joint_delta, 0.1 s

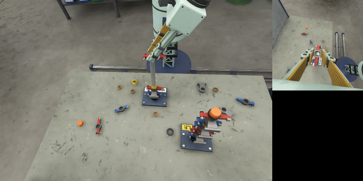R joints -8 28 112 -40 51 -54, 707 -75 395, 1 -50 -87, -100 -1 -1, 34. Torso joints 162. Camera 1156 -19 837, -51 -19 -84, -14 98 -14

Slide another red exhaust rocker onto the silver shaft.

R504499508498496499466
